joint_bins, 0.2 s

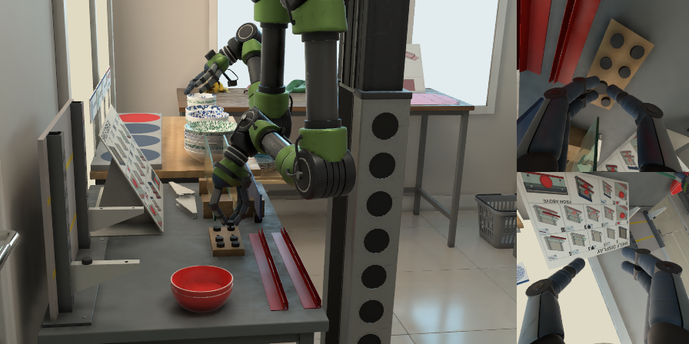R joints 87 -6 139 55 -107 -146, 273 -433 286, 64 55 -53, -46 83 31, 52, tips 0 -35 145, 12 34 147, -12 34 147. L joints -76 -17 117 -40 -101 -92, 214 -20 25, 0 0 -100, 94 34 0, 10, tips 0 14 145, 12 -13 147, -12 -13 147. Torso joints 656. Base. Camera 395 1522 591, -15 -95 -28, -99 15 2

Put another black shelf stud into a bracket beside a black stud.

128 128 128 128 128 128 105 128 128 128 128 128 128 128 128 128 153 121 142 129 132 109 0 128 128 128 128 128 128 128 128 128 128 128 128 128
